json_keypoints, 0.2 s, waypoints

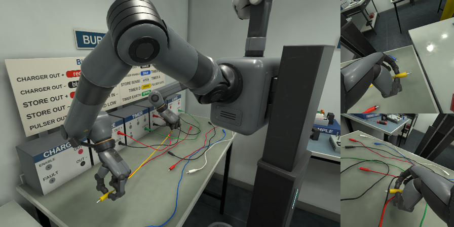R 478 -18 55, 23 -26 -94, -95 -25 -16, 0, tips 15 32 108, 24 52 110, 6 45 64, -14 42 57. L 198 518 83, 2 35 -94, 84 50 20, 0, tips 17 -34 107, 25 -55 108, 6 -45 63, -14 -43 56. Base. Camera -243 677 495, 69 -64 -33, -68 -73 0
{"right": {"points": [450.8, 12.9, 167.2, 487.7, -15.8, 56.2, 468.7, -20.8, 53.0], "thumb": [14.7, 32.2, 107.9], "index": [24.4, 52.2, 110.0], "middle": [5.6, 44.6, 63.6], "ring": [-13.5, 42.4, 56.5]}, "left": {"points": [195.7, 475.2, 195.3, 206.3, 522.5, 85.0, 189.4, 512.6, 81.0], "thumb": [17.2, -33.9, 107.3], "index": [24.7, -55.5, 108.5], "middle": [5.6, -45.0, 63.2], "ring": [-13.6, -43.0, 56.0]}, "base": [0.0, 0.0, 0.000]}

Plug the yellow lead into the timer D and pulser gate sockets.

{"right": {"points": [448.9, 5.6, 181.1, 491.0, -18.3, 70.8, 472.5, -24.7, 66.9], "thumb": [19.8, 50.0, 98.9], "index": [22.4, 34.7, 96.7], "middle": [5.6, 44.6, 63.5], "ring": [-13.3, 41.6, 56.9]}, "left": {"points": [151.4, 456.3, 204.3, 170.2, 502.7, 94.8, 152.5, 494.7, 90.2], "thumb": [19.2, -42.9, 103.8], "index": [23.7, -46.5, 103.0], "middle": [5.6, -44.5, 63.5], "ring": [-13.4, -42.6, 56.4]}}
